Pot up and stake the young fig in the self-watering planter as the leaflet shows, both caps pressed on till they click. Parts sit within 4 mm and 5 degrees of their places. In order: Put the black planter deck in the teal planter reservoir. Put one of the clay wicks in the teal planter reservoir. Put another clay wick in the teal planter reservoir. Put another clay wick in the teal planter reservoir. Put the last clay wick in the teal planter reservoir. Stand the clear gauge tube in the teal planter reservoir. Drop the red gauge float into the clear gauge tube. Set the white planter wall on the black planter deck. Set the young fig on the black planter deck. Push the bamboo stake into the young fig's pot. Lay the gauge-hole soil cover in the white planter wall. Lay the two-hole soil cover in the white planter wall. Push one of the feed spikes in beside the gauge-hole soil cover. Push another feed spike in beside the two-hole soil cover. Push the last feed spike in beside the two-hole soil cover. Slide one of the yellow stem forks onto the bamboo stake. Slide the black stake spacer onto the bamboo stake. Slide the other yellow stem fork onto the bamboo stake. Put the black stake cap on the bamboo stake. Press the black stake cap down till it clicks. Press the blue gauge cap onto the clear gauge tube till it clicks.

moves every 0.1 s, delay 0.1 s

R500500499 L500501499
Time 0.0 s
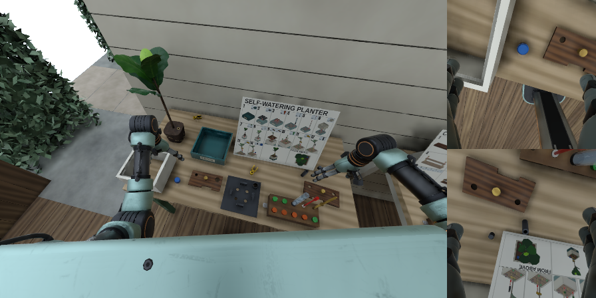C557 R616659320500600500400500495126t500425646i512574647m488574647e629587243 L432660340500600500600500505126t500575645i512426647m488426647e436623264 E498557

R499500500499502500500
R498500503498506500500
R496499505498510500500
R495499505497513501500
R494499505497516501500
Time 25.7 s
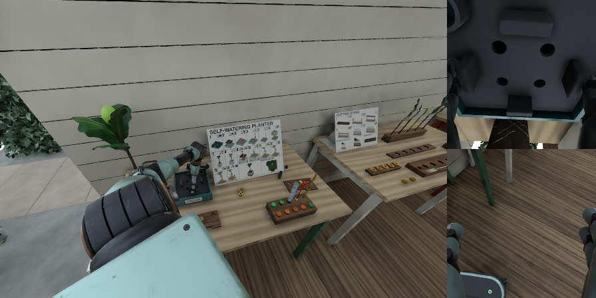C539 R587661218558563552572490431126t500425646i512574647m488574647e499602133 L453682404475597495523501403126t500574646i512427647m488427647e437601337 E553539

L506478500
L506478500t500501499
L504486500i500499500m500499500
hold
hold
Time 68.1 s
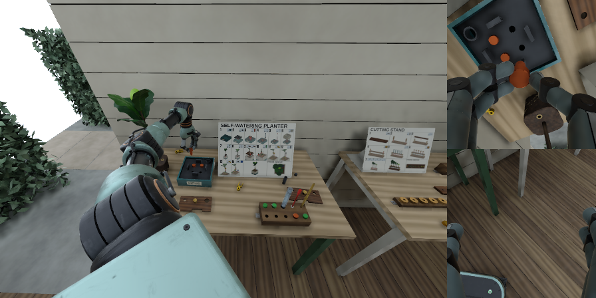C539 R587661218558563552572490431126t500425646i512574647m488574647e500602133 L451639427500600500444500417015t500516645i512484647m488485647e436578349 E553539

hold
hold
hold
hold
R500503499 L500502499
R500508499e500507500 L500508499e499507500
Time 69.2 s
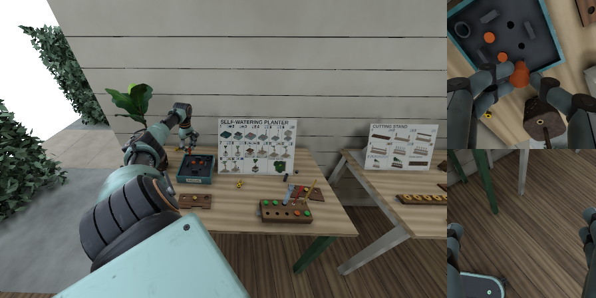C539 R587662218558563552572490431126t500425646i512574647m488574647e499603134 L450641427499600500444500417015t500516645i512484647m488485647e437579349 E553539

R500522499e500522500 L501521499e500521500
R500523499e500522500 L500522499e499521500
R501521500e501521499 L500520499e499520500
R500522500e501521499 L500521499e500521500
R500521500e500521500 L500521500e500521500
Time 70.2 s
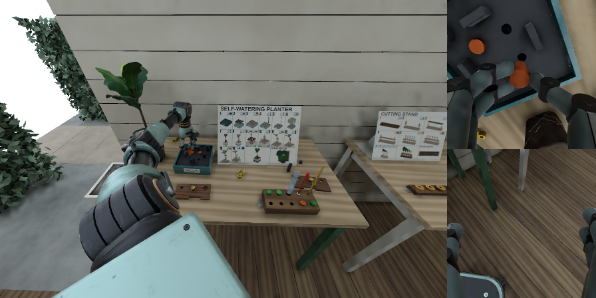C539 R587660218558563552572489432126t500425646i512574647m488574647e499602133 L450639427499600500444500417015t500516645i512484647m488485647e436578349 E553539

hold
hold
L498500499501499498500
L496500499
L497508499501499498500
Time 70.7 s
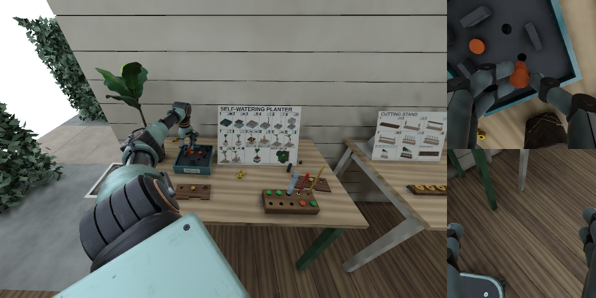C539 R587661218558563552572490431126t500425646i512574647m488574647e499602133 L449639427500600501445501417015t500516645i512484647m488485647e435578349 E553539

L500517499
L501521500
L501518500
L500511499
hold
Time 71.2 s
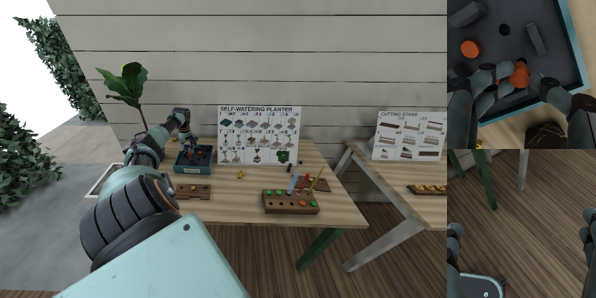C539 R587661218558563552572490431126t500425646i512574647m488574647e499602133 L449647427502600501445502416015t500516645i512484647m488485647e436581348 E553539

hold
hold
L500501500
L499502500
hold
L500503499
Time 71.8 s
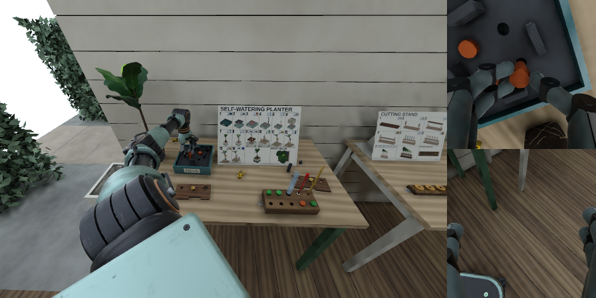C539 R587661218558563552572490431126t500425646i512574647m488574647e499602133 L449647427502600501445502416015t500516645i512484647m488485647e437581348 E553539

L501504499
L500505499
L500507500
L500510500
L501513499
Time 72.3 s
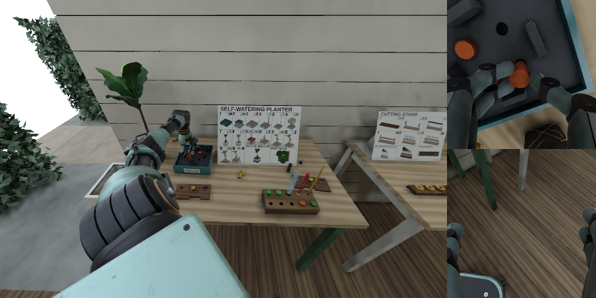C539 R587661218558563552572490431126t500425646i512574647m488574647e499602133 L449649427502600501445502416015t500516645i512484647m488485647e437582348 E553539

L501515499
L500515499
L500512500
L500506500
hold
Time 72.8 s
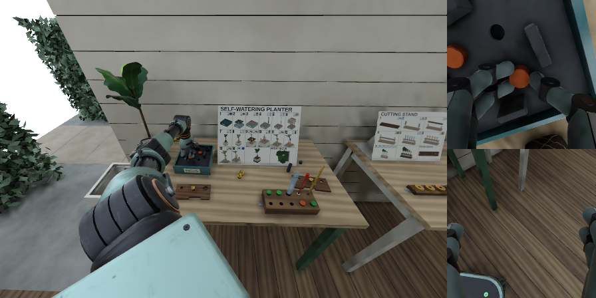C539 R587661218558563552572490431126t500425646i512574647m488574647e499602133 L449656427502600501445502416015t500516645i512484647m488485647e441585348 E553539

L500501499
Lt500492497i500508497m500508497
Lt500494498i500506498m500506498
Lt500498499i500502499m500502499
Lt500501500i500499500m500499500
Lt500502500i500498500m500498500
L500500499t500503500i500497500m500497500
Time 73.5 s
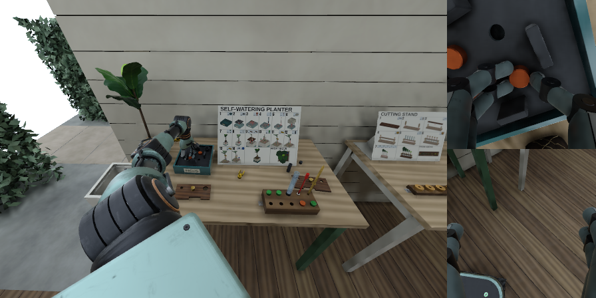C539 R587661218558563552572490431126t500425646i512574647m488574647e499602133 L449656427502600501445502416018t500518645i512483647m488483647e441585348 E553539

L500493499t500505500i500496500m500496500
L499485499t500508500i500493500m500493500
L499480499t500505500i500495500
L500479499
L505480497500503499500m500499500
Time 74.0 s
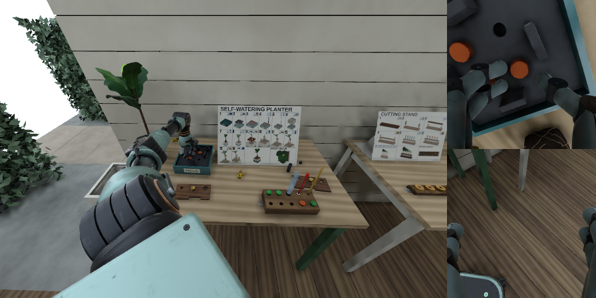C539 R587661218558563552572490431126t500425646i512574647m488574647e499602133 L449650427502600502445502416032t500525645i512476647m488476647e438583348 E553539

L511482494500507499500
L519486489500510498500
L528489483499512497500
L537493477499514496500
L543495474500515496500
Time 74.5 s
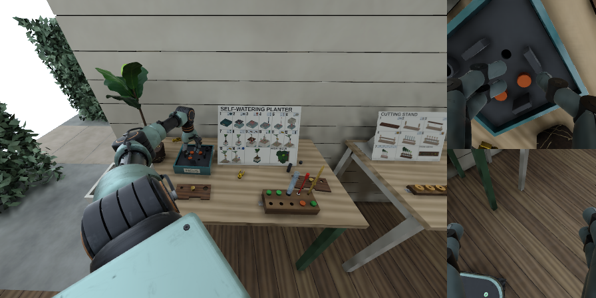C539 R587661218558563552572489431126t500425646i512574647m488574647e499602133 L458642422505600501433504426032t500525645i512476647m488476647e431577347 E553539

L547497471500515495500
L547499471499514495500
L548501470499515495500
L548502469500515495500
L546502469500514495500
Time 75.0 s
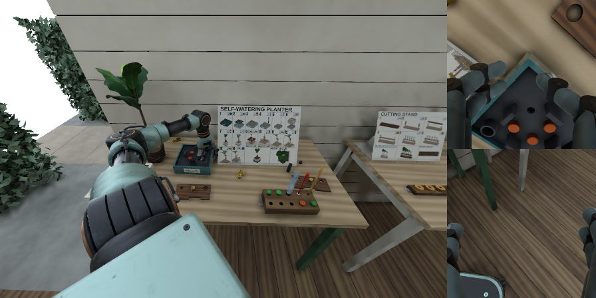C539 R587661218558563552572489431126t500425646i512574647m488574647e499602133 L483641407512599498416509447032t500525645i512476647m488476647e427574346 E553539

L546503469500513495500
L546504469500513496500
L547504468500513496500
L547505468501512496500
L546505467501512496500
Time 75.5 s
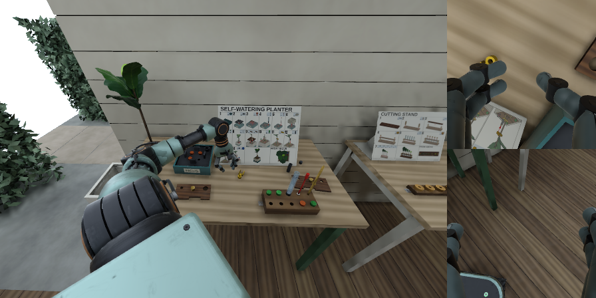C539 R587661218558563552572489431126t500425646i512574647m488574647e499602133 L507643391519598495407516468032t500525645i512476647m488476647e434589343 E553539

L546505467501512496500
L545505467501512496500
L546506466501512497500
L545506467501511497500
L545505466501511497500
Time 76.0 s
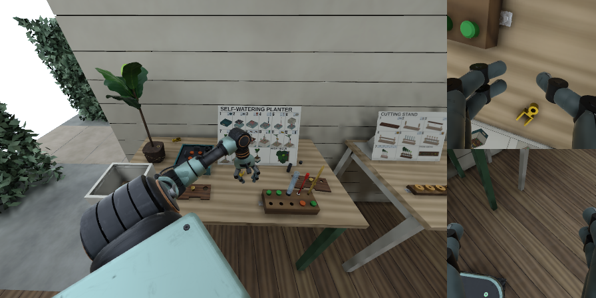C539 R587661218558563552572489431126t500425646i512574647m488574647e499602134 L531645374524597492403523488032t500525645i512476647m488476647e452609336 E553539

L545505466501511498500
L545505466502510498500
L545505466502510498500
L545505466502509498500
L546504467502508499500
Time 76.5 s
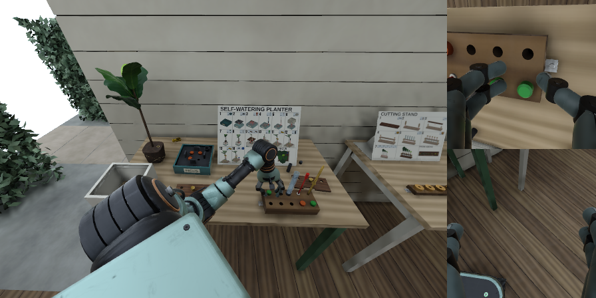C539 R587661218558563552572490431126t500425646i512574647m488574647e499602134 L554647356526596490404527507032t500525645i512476647m488476647e477622322 E553539

L545504468503507500500
L546502468503507501500
L542501473503505503500
L538499479504503504500
L532497489504500505500
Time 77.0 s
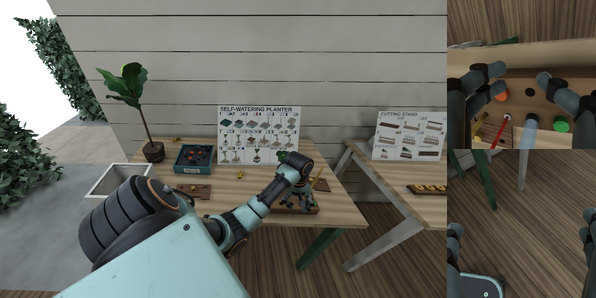C539 R587661218558563552572490431126t500425646i512574647m488574647e499602134 L577648341522597492405524520032t500525645i512476647m488476647e503622304 E553539

L527495497503497507500
L519493507503494508500
L512492515502492509500
L505494521502491509500
L501496525502491508500
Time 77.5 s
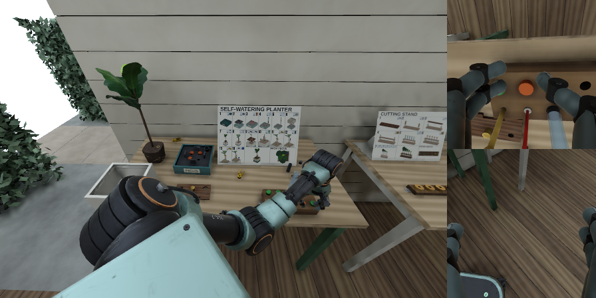C539 R587661218558563552572490431126t500425646i512574647m488574647e499602134 L588645343509600498401509512032t500525645i512476647m488476647e519612302 E553539

L499502523501493506500
L498507519501495504500
L498514510501497502500
L499516504
L499512500500500500500
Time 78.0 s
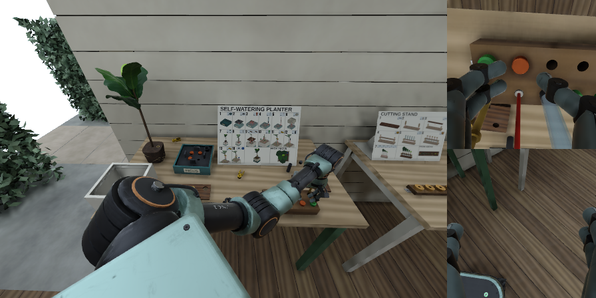C539 R587661218558563552572490431126t500425646i512574647m488574647e499602133 L588648352500600500400500502032t500525645i512476647m488476647e522605310 E553539

hold
hold
hold
L499508500
L499515500
L499517500
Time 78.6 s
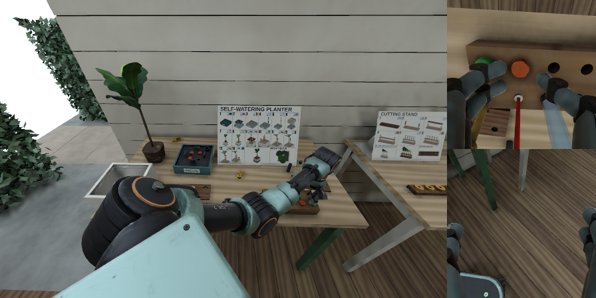C539 R587661218558563552572490431126t500425646i512574647m488574647e499602134 L588651353500600500400500503032t500525645i512476647m488476647e522605310 E553539

L499514500
L499509500
hold
L500501500
hold
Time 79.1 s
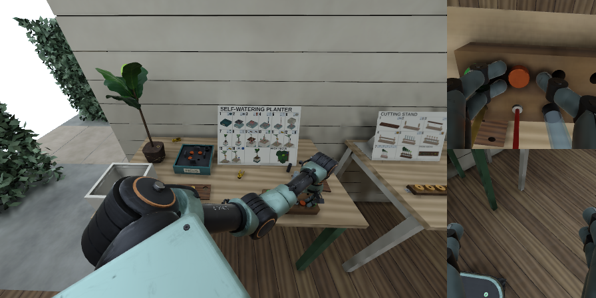C539 R587661218558563552572490431126t500425646i512574647m488574647e499602134 L588656353500600500400500503032t500525645i512476647m488476647e521606310 E553539

R500501500
Lt500496500i500504500m500504500
Lt500495500i500505500m500505500
Lt500495500i500505500m500505500
Lt500495500i500505500m500505500
Lt500495500i500505500m500505500
Lt500495500i500505500m500505500
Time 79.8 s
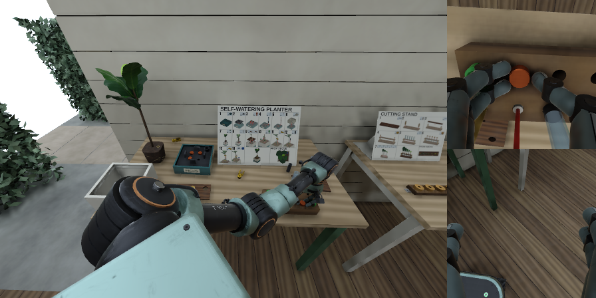C539 R587661218558563552572490431126t500425646i512574647m488574647e499603134 L588656353500600500400500503021t500519645i512481647m488481647e521606310 E553539

Lt500499500i500502500m500505500
Lt500497499i500502499m500502499
Lt500494497i500504498m500504498
Lt500490496i500507497m500506497
hold
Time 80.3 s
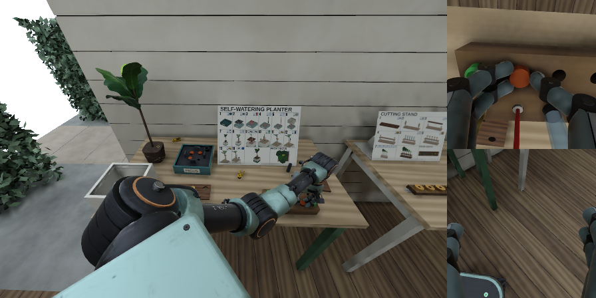C539 R587661218558563552572490431126t500425646i512574647m488574647e499602134 L588656353500600500400500503016t500517645i512483647m488484647e521606310 E553539

hold
L499495500m500506498
L499489500
L500486500
L500486499
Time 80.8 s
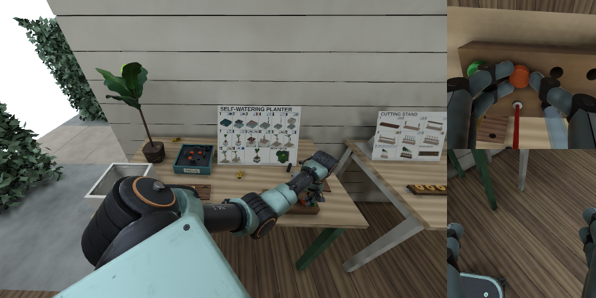C539 R587661218558563552572490431126t500425646i512574647m488574647e499602133 L587654353500600500400500503015t500516645i512484646m488484646e521606310 E553539

L500484499
L499483500
L498483498500500499500
L495485496499500497500
L490491494498501494500
